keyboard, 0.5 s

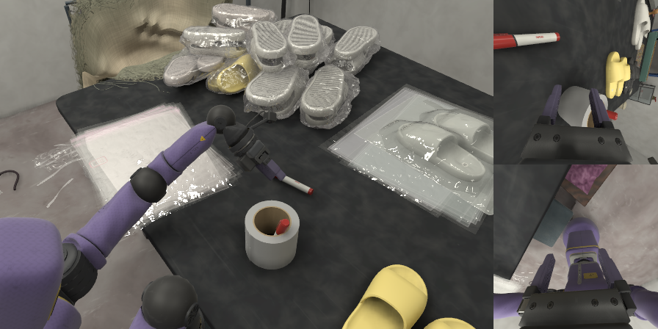R -95 609 220, 0 100 0, -13 0 -99, 68. L 58 634 638, 67 69 -28, 40 -65 -65, 44. Camera 744, -1 69 73, 100 1 0

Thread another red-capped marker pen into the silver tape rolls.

L> d3 f46 w71 i32 e18 l16
